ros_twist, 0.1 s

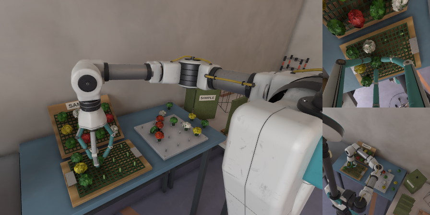R 470 196 878, 0 0 -100, -77 -64 0, 37, tips 0 -25 197, 21 12 199, -23 12 199. Base. Camera -32 310 1345, 71 -53 -47, -57 -82 6

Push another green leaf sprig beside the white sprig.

twist: {linear: {x: -0.002, y: 0.001, z: 0.082}, angular: {x: 0.00, y: 0.00, z: 0.00}}
gripper: {position: 0.037}
thumb: {thumb_x: 0.000, thumb_y: 0.000, thumb_z: 0.000}
index: {index_x: 0.000, index_y: 0.000, index_z: 0.000}
middle: {middle_x: 0.000, middle_y: 0.000, middle_z: 0.000}
cmd_vel: {linear: {x: 0.000, y: 0.000}, angular: {z: 0.00}}
